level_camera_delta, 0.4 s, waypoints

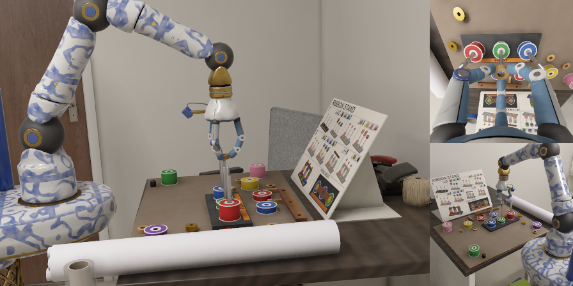R 9 277 1228, 0 100 0, 43 0 90, 23, tips 0 -20 146, 17 10 146, -17 9 146. Base. Camera 449, -1 20 98, 100 5 0

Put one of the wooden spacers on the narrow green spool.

R501529500500500500486t500506498i492495496m508495496 B500500500
